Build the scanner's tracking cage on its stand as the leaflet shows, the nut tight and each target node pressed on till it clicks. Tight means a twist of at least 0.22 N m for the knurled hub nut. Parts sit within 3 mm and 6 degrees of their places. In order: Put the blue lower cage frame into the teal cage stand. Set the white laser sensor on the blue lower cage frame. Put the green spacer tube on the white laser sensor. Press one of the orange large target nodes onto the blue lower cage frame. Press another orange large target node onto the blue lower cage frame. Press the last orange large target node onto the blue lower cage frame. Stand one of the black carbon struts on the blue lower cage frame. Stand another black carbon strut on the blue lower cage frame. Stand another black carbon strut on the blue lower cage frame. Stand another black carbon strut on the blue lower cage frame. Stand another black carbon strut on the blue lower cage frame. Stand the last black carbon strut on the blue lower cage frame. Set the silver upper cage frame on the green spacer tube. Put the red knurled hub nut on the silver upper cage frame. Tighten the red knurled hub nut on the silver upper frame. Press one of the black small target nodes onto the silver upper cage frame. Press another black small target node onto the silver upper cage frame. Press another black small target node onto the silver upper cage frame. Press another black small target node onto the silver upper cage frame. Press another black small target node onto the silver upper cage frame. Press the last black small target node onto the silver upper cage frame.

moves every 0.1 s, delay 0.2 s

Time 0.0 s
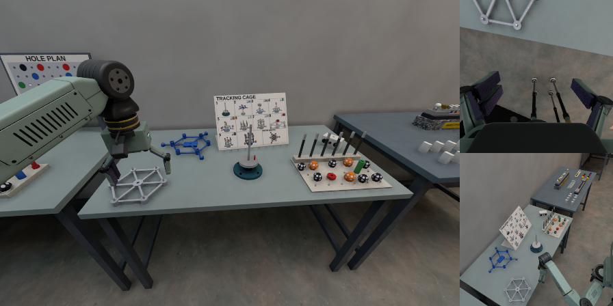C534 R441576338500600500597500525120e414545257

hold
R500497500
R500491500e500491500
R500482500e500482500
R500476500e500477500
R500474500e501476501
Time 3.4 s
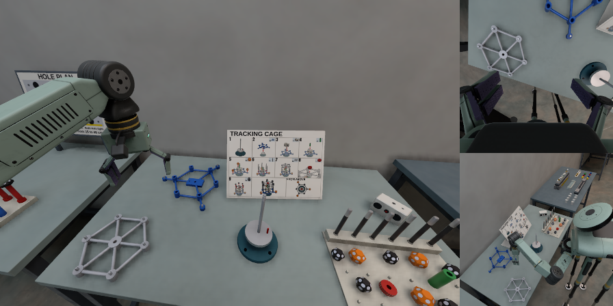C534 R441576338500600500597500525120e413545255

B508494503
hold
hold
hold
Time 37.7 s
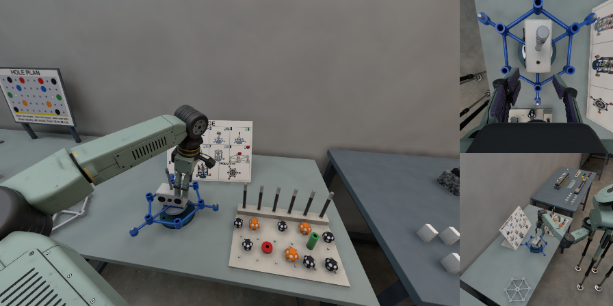C534 R464603358480598504516499599059e420552285

R552505485499501497500
R551506485500501497500
R551507485499501496500
R552508484499501496500
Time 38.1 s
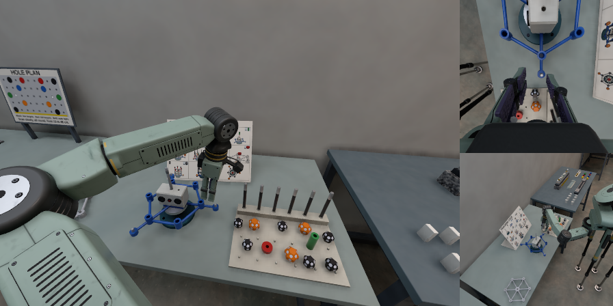C534 R486604351483599503518500598038e426550293

R551508485499501497500
R550509485499502497500
R551510485499502496500
R550509486499501496500
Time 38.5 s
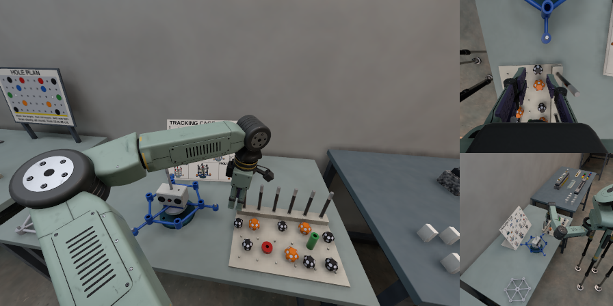C534 R508607345487599503519500598038e434549303

R550509485499501496500
R550510485499501497500
R550511485500501497500
R550511486500501496500
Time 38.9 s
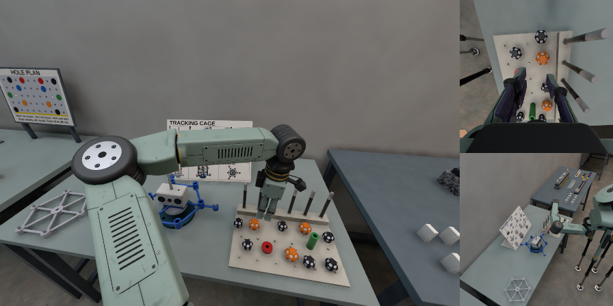C534 R530611338492600502521500598038e447549315

R550511486499501496500
R548510486499501497500
R541509488500501497500
R532507491500501497500
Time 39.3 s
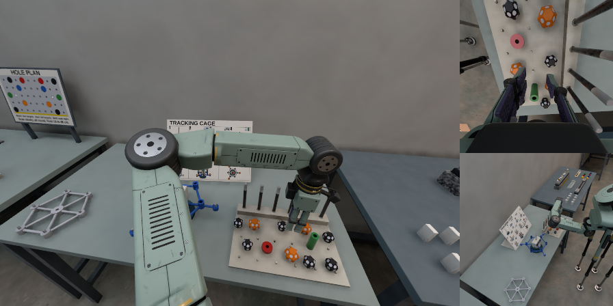C534 R552616332496600501523500597038e464550324

R521505494
R512503496
R505501498500501499500
hold
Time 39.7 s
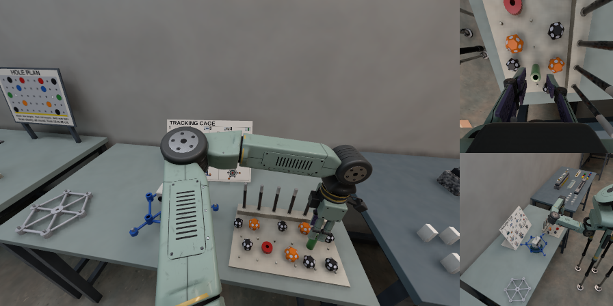C534 R566619328499600500524500597038e477551329

hold
hold
hold
hold
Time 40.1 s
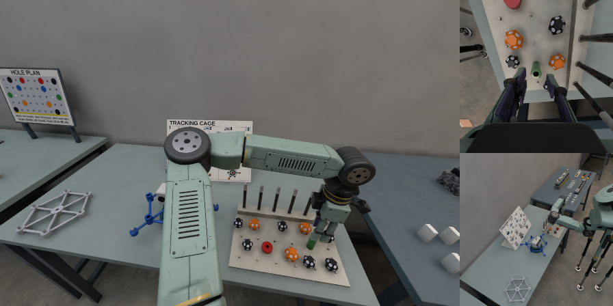C534 R568619327500600500525500597038e478552329

hold
R500501500
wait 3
R500506500
R499513500500499500500
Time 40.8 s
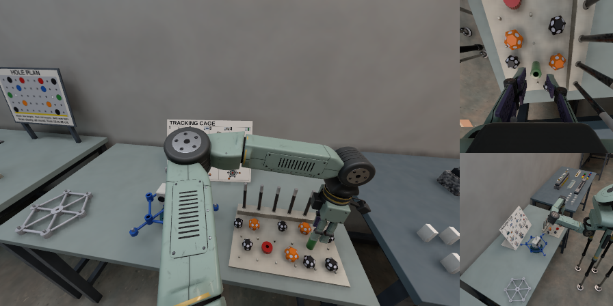C534 R568619327500600500525500597038e477552329

R499519500
R499521499
R500517499
R500511500
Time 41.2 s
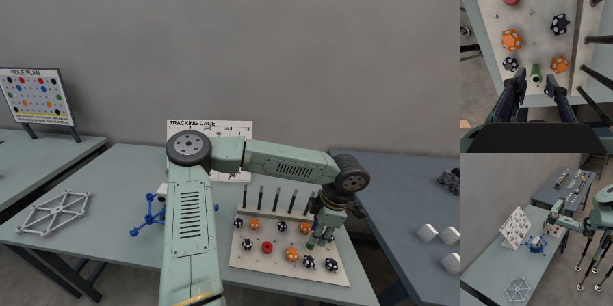C534 R567626327500600500524500597038e478554330

R500506500
R500502500
hold
R500500500499500500462
